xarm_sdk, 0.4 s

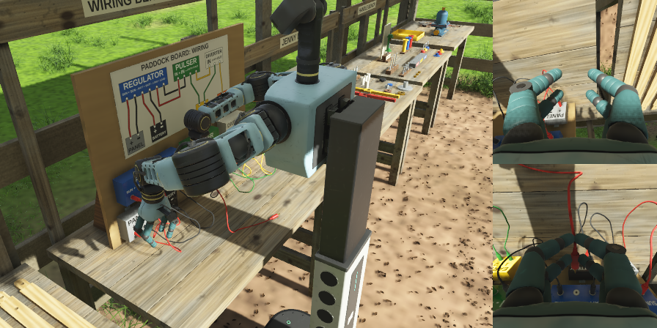R 386 96 232, 0 -1 -100, 1 100 -1, 0, tips 19 -8 129, 19 7 129, -19 12 130, -19 -11 130. L 296 408 237, 7 -1 -100, 17 98 0, 35, tips 19 26 131, 19 -26 131, -19 -26 131, -19 26 131. Base. Camera -446 1030 992, 49 -72 -49, -83 -56 -2
right.set_servo_cartesian([385.8, 95.8, 232.2, -179.6, -0.2, 179.3])
right.set_gripper_position(0)
right.move_thumb(18.6, -7.8, 128.8)
right.move_index(18.6, 7.0, 128.7)
right.move_middle(-18.6, 11.8, 129.8)
right.move_ring(-18.6, -11.3, 130.1)
left.set_servo_cartesian([295.9, 407.9, 236.6, 179.7, 4.2, 169.9])
left.set_gripper_position(270)
left.move_thumb(18.9, 25.7, 130.8)
left.move_index(18.6, -26.0, 131.0)
left.move_middle(-18.6, -26.2, 131.2)
left.move_ring(-18.6, 25.8, 131.0)
base.move(0.0, 0.0, 0.0)

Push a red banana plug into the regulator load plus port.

right.set_servo_cartesian([478.3, 98.7, 207.8, -180.1, 0.4, 179.9])
right.move_thumb(18.4, 6.2, 121.6)
right.move_index(18.6, -15.1, 115.5)
right.move_middle(-18.6, -14.5, 115.3)
right.move_ring(-18.6, 15.3, 115.4)
left.set_servo_cartesian([295.8, 408.0, 236.3, 179.7, 4.2, 169.9])
left.set_gripper_position(268)
left.move_thumb(18.9, 25.8, 130.8)
left.move_index(18.6, -25.6, 130.8)
left.move_middle(-18.6, -26.3, 131.1)
left.move_ring(-18.6, 25.7, 130.8)
base.move(0.2, 0.0, 0.0)
